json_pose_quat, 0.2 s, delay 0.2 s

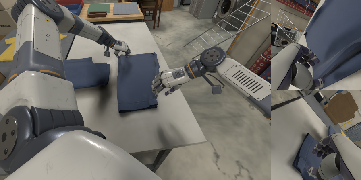R 444 191 107, -5 28 -96, -77 60 21, 32, tips 15 23 124, 21 70 126, 4 71 125, -12 71 122, -28 73 109. L 597 597 40, 26 29 -92, -79 61 -3, 37, tips 14 -21 124, 21 -73 126, 4 -73 125, -12 -74 122, -28 -76 110. Base. Head 41 49. Camera 109 52 519, 50 44 -75, 66 -75 0
{"right": {"position": [0.444, 0.191, 0.107], "rotation": [0.039, -0.424, 0.894, 0.137], "gripper": 0.032, "thumb": [0.015, 0.023, 0.124], "index": [0.021, 0.070, 0.126], "middle": [0.004, 0.071, 0.125], "ring": [-0.012, 0.071, 0.122], "little": [-0.028, 0.073, 0.109]}, "left": {"position": [0.597, 0.597, 0.040], "rotation": [0.186, -0.435, 0.878, 0.074], "gripper": 0.037, "thumb": [0.014, -0.021, 0.124], "index": [0.021, -0.073, 0.126], "middle": [0.004, -0.073, 0.125], "ring": [-0.012, -0.074, 0.122], "little": [-0.028, -0.076, 0.110]}, "base": [0.000, 0.000, 0.000], "head": [0.721, 0.849]}

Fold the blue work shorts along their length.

{"right": {"gripper": 0.033, "ring": [-0.013, 0.071, 0.122]}, "left": {"position": [0.598, 0.595, 0.022], "rotation": [0.178, -0.435, 0.880, 0.072], "gripper": 0.038, "thumb": [0.015, -0.020, 0.124]}}
